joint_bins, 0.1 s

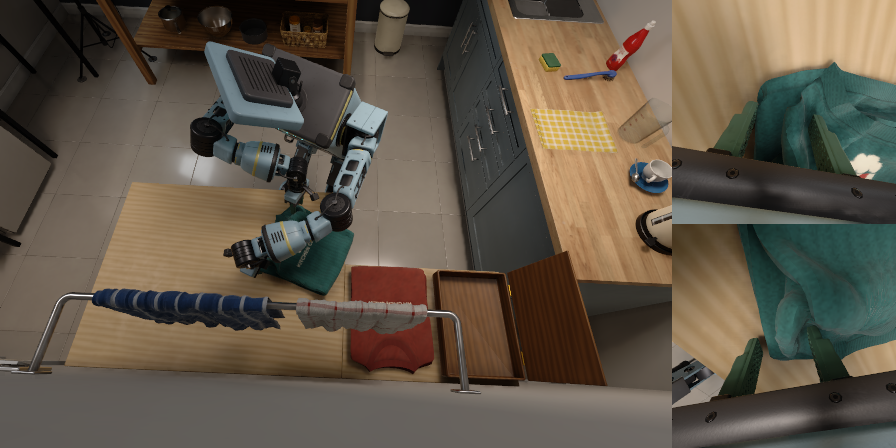R joints 139 -8 -101 106 92 -76 21, 351 111 30, 18 1 -98, 98 4 18, 48. L joints 128 15 -102 59 108 -91 -45, 614 120 28, -18 -1 -98, -98 -3 18, 55. Torso joints 321. Base. Camera 812 479 1131, -39 -16 -91, -46 89 4

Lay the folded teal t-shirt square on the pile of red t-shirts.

128 128 128 129 127 128 129 112 127 126 128 124 128 128 126 129 128 128 128 128
